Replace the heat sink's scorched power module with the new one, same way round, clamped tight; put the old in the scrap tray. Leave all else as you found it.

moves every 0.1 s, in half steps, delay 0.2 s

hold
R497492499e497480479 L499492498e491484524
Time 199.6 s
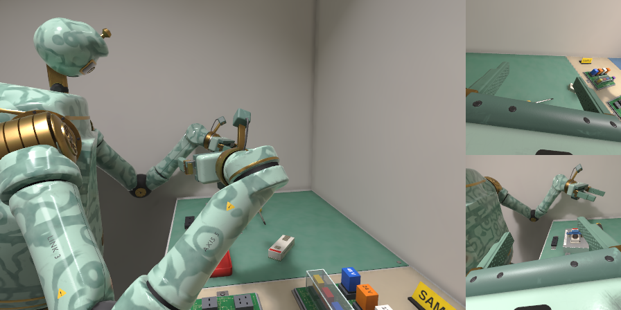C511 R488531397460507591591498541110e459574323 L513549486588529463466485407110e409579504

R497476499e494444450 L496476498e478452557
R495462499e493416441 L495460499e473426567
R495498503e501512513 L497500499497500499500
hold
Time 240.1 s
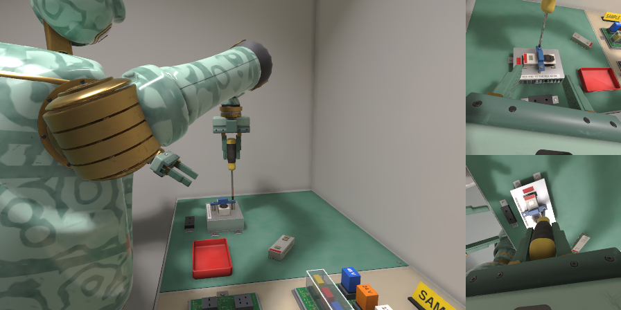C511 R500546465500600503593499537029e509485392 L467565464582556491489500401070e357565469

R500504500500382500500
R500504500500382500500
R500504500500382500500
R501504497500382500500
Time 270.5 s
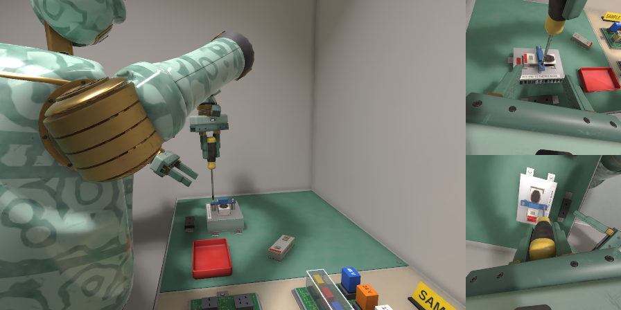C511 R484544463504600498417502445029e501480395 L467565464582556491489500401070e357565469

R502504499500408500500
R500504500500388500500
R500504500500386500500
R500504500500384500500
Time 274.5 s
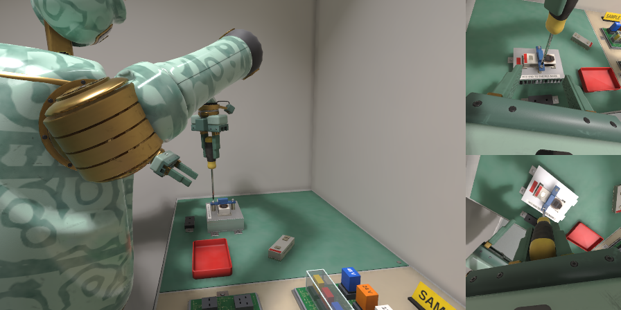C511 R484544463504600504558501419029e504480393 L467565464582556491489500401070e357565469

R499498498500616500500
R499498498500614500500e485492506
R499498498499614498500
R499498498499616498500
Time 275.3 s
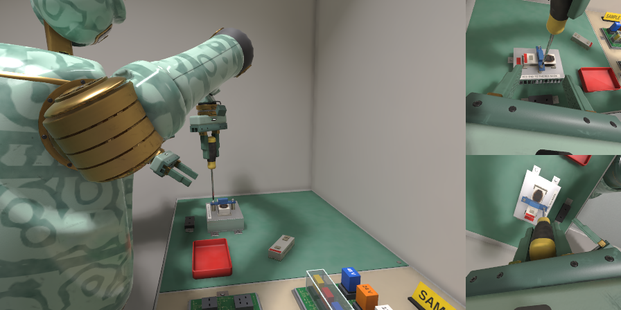C511 R484544463504600498419503442029e501479395 L467565464582556491489500401070e357565469

R499504498500408500500
R500504500500386500500
R500504500500384500500
R502504499500382500500
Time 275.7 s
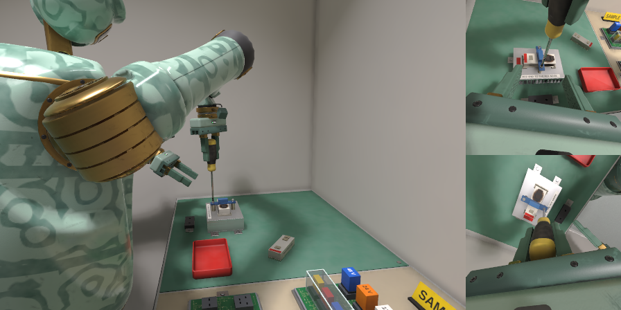C511 R484546463505600500449503414029e501480395 L467565464582556491489500401070e357565469

R502504499500382500500
R500504500500382500500
R500504500500384500500
R500504500500382500500
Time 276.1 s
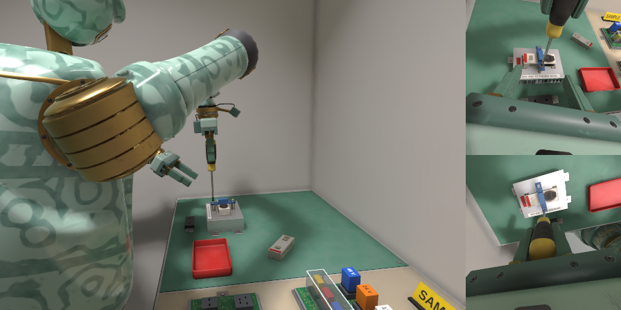C511 R484546463505600503533501405029e504480394 L467565464582556491489500401070e357565469

R502504499500382500500
R500504500500382500500
R500504500500382500500
R500504500500382500500
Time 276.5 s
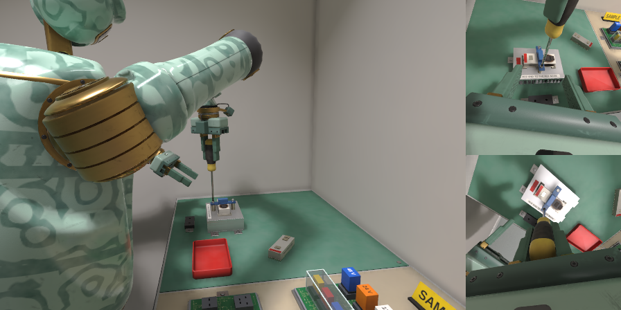C511 R484546463502600505593500464029e506481393 L467565464582556491489500401070e357565469

R502504499500382500500
R502504499502382499500
R502504499502382499500
R502504499500384500500
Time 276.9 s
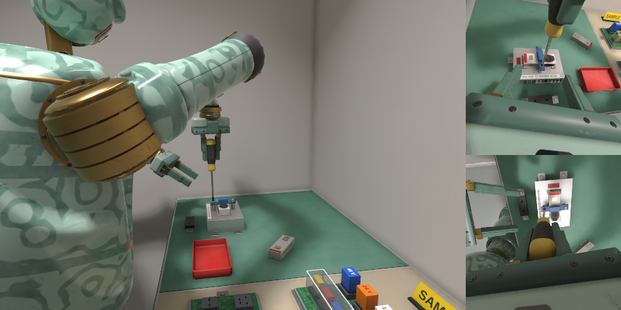C511 R484546463499600504588499548029e506482393 L467565464582556491489500401070e357565469

R500504500500382500500
R500504500502382499500
R500504500502382499500
R500504500500382500500
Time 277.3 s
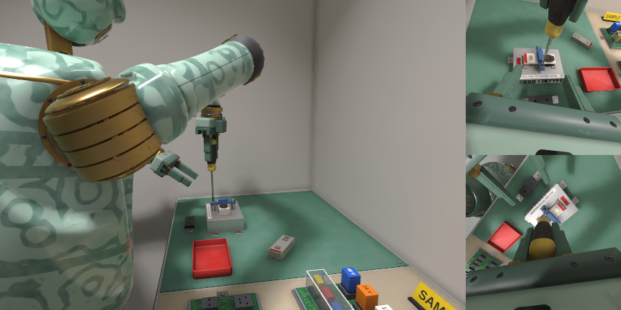C511 R483546463497600501520500598029e505483394 L467565464582556491489500401070e357565469

R500504500500390500500
R502504499501430502500
hold
R500504500502494499500
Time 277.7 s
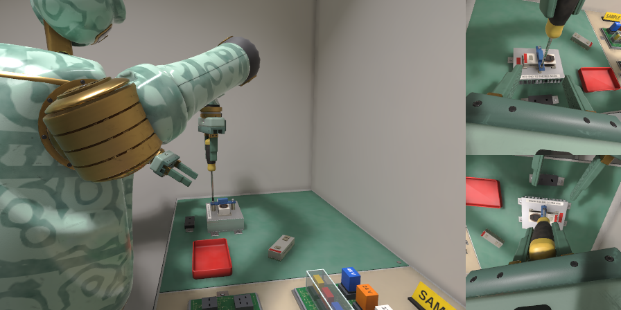C511 R483546463499600498444501583029e504483395 L467565464582556491489500401070e357565469

hold
R500502500
R500494500500496500500
R500486500500500500500
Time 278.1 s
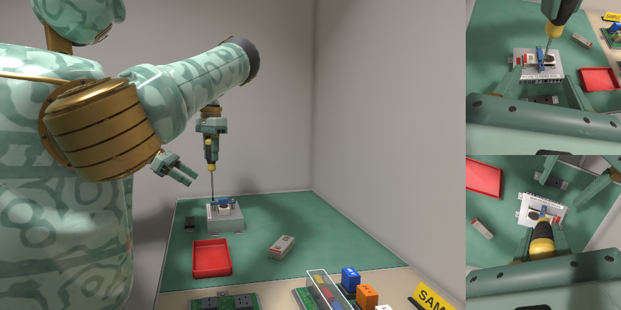C511 R483546463499600498440501580029e504483395 L467565464582556491489500401070e357565469

R500486500500542500500
R500494500502590499500
R500498500502610499500
R500498500500616500500
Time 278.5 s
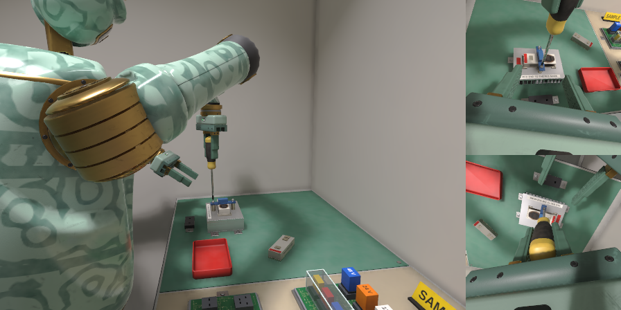C511 R484544463498600500468500595029e504482394 L467564464582556491489500401070e357565469

R500498500500616500500
R499500498500616500500
R499500498500616500500
R500498500500616500500
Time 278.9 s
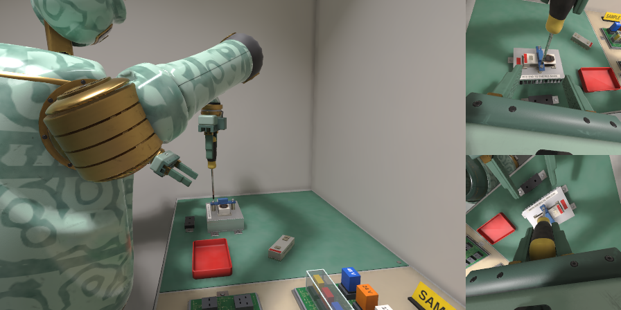C511 R484544463498600503551499586029e506481393 L467565464582556491489500401070e357565469

R500498500500616500500
R500498500500616500500
R501498497500616500500
R499498498499616498500
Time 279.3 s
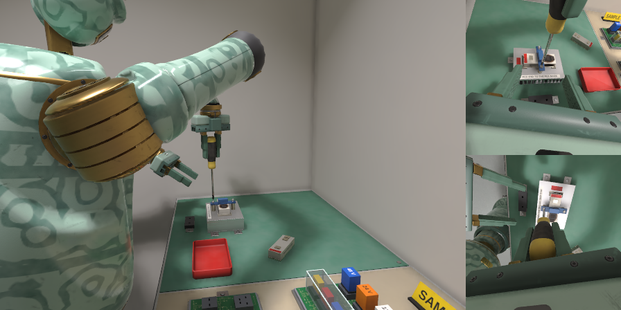C511 R484544463500600505596499526029e506480392 L467565464582556491489500401070e357565469

R499498498499616498500
R499498498500616500500
R499500498500618500500
R499500498500618500500
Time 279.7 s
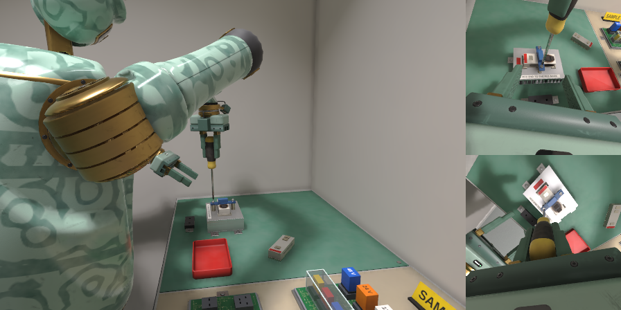C511 R484544463503600505582500443029e505479393 L467565464582556491489500401070e357565469

R499498498499616498500
R499498498499616498500
R500498500500616500500
R500498500500616500500e488494503
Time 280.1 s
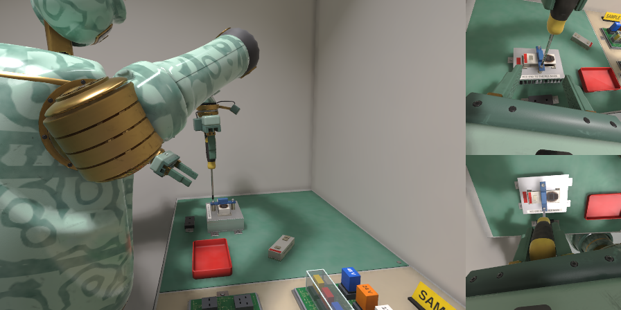C511 R484544463505600502508501400029e502479394 L467565464582556491489500401070e357565469

R499500498500616500500
R499500498499608498500
R499508498500568500500
R499516498500516500500
